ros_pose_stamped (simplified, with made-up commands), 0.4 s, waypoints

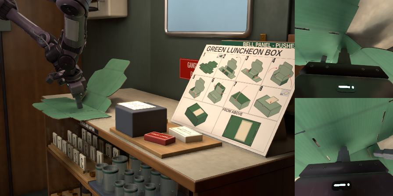R 452 -25 867, 28 28 -92, 12 94 32, 0. L 501 89 896, 38 -46 -80, 92 30 26, 0. Base. Camera -57 -1397 1161, 51 84 -18, 86 -52 0
right_pose: {position: {x: 0.4516, y: -0.0246, z: 0.8670}, orientation: {x: 0.080, y: 0.976, z: 0.152, w: 0.133}}
right_gripper: {position: 0.0000}
left_pose: {position: {x: 0.5010, y: 0.0887, z: 0.8962}, orientation: {x: 0.586, y: 0.746, z: -0.069, w: 0.308}}
left_gripper: {position: 0.0000}
base: {forward: 0.0000, left: 0.0000, turn_left: 0.000}

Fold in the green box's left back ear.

right_pose: {position: {x: 0.4507, y: -0.0252, z: 0.8618}, orientation: {x: 0.080, y: 0.976, z: 0.151, w: 0.132}}
right_gripper: {position: 0.0002}
left_pose: {position: {x: 0.4822, y: 0.1528, z: 0.9115}, orientation: {x: 0.554, y: 0.761, z: -0.205, w: 0.269}}
base: {forward: 0.0002, left: 0.0000, turn_left: 0.000}
